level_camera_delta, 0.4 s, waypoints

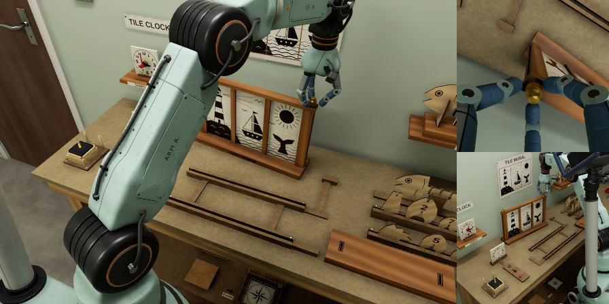R 218 491 757, 0 100 0, -89 0 45, 29, tips 0 -22 146, 19 11 146, -20 11 147. Base. Camera 754, -1 66 75, 100 1 0

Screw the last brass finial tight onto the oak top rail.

R500500500501410500490t500505500i495497500m506497500 B500500500
